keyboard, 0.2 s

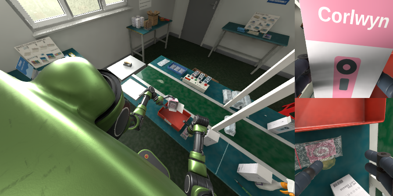R 376 845 274, 32 88 35, 60 -47 64, 68, tips 0 -43 145, 12 42 147, -12 42 146. L 228 767 485, 99 10 -11, -15 72 -68, 65, tips 0 41 145, 12 -41 147, -12 -41 147. Base. Camera 946, 0 82 57, 100 0 0

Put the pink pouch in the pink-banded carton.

R> d1 f12 x23 thumb 0 8 0 index 0 -9 0 middle 0 -9 0 L> x15
